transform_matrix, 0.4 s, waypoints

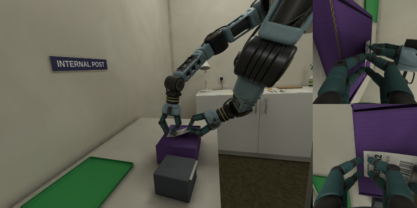R 512 9 106, 17 1 -99, -98 -4 -17, 11, tips 19 -14 131, 19 14 131, -19 14 131, -19 -14 131. L 412 5 117, 89 4 -45, 45 2 89, 0, tips 19 7 130, 19 -5 130, -19 -6 130, -19 6 131. Base. Camera 286 673 382, 38 -90 -20, -92 -37 -9
right matrix: 0.039 -0.985 0.169 0.512 -0.999 -0.038 0.007 0.009 -0.001 -0.170 -0.986 0.106; gripper: 0.011; thumb: 0.019 -0.014 0.131; index: 0.019 0.014 0.131; middle: -0.019 0.014 0.131; ring: -0.019 -0.014 0.131
left matrix: -0.042 0.448 0.893 0.412 0.999 0.016 0.039 0.005 0.003 0.894 -0.449 0.117; gripper: 0.000; thumb: 0.019 0.007 0.130; index: 0.019 -0.005 0.130; middle: -0.019 -0.006 0.130; ring: -0.019 0.006 0.131
base: 0.000 0.000 0.000

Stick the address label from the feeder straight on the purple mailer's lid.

right matrix: 0.038 -0.984 0.172 0.512 -0.999 -0.038 0.007 0.010 -0.001 -0.172 -0.985 0.098
left matrix: -0.041 0.452 0.891 0.412 0.999 0.017 0.037 0.005 0.002 0.892 -0.452 0.116; thumb: 0.019 0.001 0.127; index: 0.019 0.004 0.125; middle: -0.019 0.005 0.126; ring: -0.019 -0.008 0.124
